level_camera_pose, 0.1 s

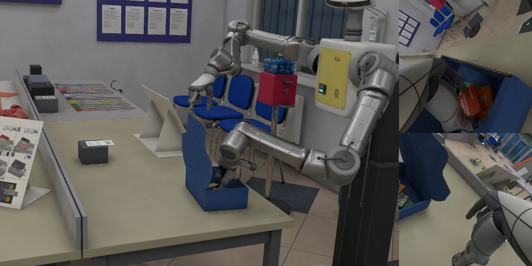R 25 405 1968, 0 100 0, -77 0 -64, 52, tips 11 4 134, 16 98 136, 7 47 80, -11 44 72. L 110 627 1646, -28 96 7, -17 2 -98, 37, tips 12 -10 134, 16 -78 135, 7 -49 68, -12 -46 60. Base. Camera 667, 1 25 97, 100 -5 0
R506601742500600500423500436052t500500500i500500500m500500500r500500500 L528657661472596507483502402037t500500500i500500500m500500500r500500500 B500500500

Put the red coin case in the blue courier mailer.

R506601742500600500423500436053r500500499 Li499500500m500501501r500500501
